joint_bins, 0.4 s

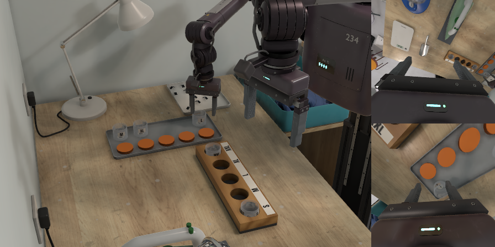R joints 88 114 -111 127 -71 -12 60, 230 -444 886, 0 0 -100, 64 -77 0, 63. L joints 144 6 -146 64 -85 66 122, 557 179 1269, 0 0 -100, 0 -100 0, 110. Torso joints 766. Base. Camera 1148 722 1774, -49 -68 -53, -81 59 -1

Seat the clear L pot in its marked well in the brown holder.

119 141 129 107 140 136 94 147 128 128 127 127 128 128 128 255 128 128 128 128
